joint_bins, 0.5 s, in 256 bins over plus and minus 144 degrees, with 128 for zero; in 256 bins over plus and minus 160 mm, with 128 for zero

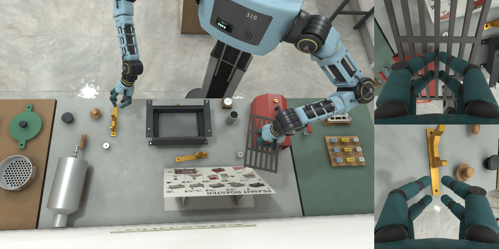R joints 11 65 -55 104 14 -50 122, 431 -365 913, 49 -18 -86, 39 -83 39, 14, tips 19 -15 131, 19 15 131, -19 15 131, -19 -16 131. L joints -4 65 -12 131 60 -96 148, 335 302 1071, 0 2 -100, 28 -96 -2, 1, tips 19 9 130, 19 -9 131, -19 -8 131, -19 9 131. Torso joints 912. Base. Camera 775 92 2026, -34 -10 -93, -46 88 8

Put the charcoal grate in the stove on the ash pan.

128 128 128 128 128 128 128 31 128 128 128 128 128 128 128 128 128 128 128 128 145 107 102 119 114 122 114 0 128 128 128 128 128 128 128 128 128 128 128 128 128 128 128 128
